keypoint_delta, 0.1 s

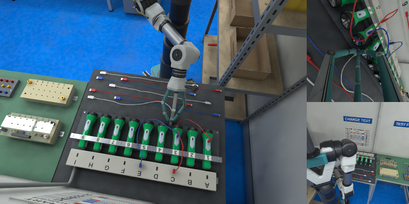R 80 760 260, -12 69 -71, -91 -36 -20, 4, tips 0 -12 199, 1 0 197, -11 7 199. Base. Camera 1594, 0 91 42, 100 0 0

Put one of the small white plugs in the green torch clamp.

R500500500496498499504501501t500504499i500500501m504495498 B500500500
